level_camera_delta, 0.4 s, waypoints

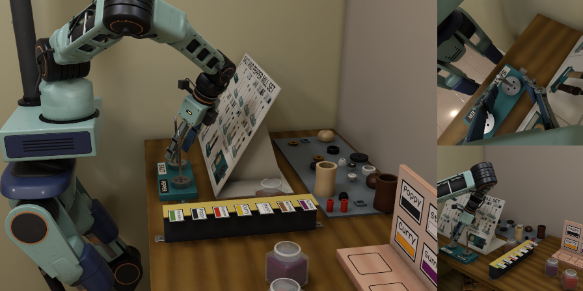R -115 524 1320, -40 88 25, 52 -1 86, 65. Base. Camera 599, 0 36 93, 100 1 0

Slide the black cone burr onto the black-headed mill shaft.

R507369498499517499472 B500500500
